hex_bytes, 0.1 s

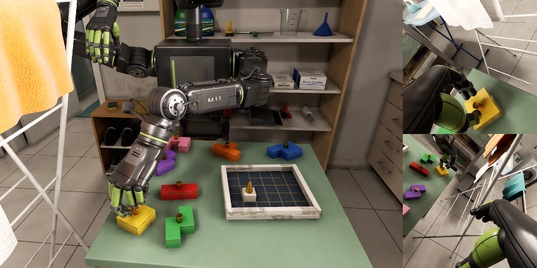R -279 165 838, 0 100 0, -10 0 -100, 96, tips 15 -12 123, 21 106 124, 4 106 125, -13 107 122, -28 104 102. L -150 390 427, -2 100 2, 59 0 81, 25, tips 15 -27 124, 23 -67 125, 7 -68 125, -10 -40 65, -21 -39 59. Base. Camera 446, -1 47 88, 100 2 0

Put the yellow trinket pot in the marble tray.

8008008008008008000008008008008008008008008008008008008008008008007FD801821800800800CFC80080080080080080080080080080D7FF805800800800800800800
